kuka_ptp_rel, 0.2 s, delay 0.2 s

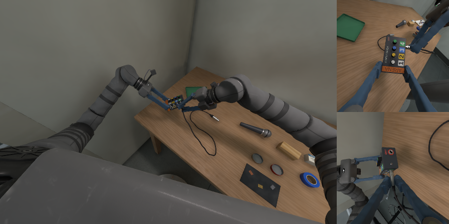R joints 63 37 -69 119 -123 73 -123, 456 34 967, 10 66 -74, -1 -75 -67, 11. L joints 28 36 -20 103 -121 106 -66, 491 130 935, -3 -80 -60, -93 -20 31, 59. Camera 91 18 1417, 57 14 -81, 24 -97 0

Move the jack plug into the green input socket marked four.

R: PTP_REL {A1 -0.02, A2 -0.06, A3 -0.10, A4 0.01, A5 -0.18, A6 0.06, A7 0.25}
R: GRIP(27.4)
L: PTP_REL {A1 -0.02, A2 0.01, A3 0.01, A4 0.02, A5 0.12, A6 -0.17, A7 -0.38}
L: GRIP(49.1)
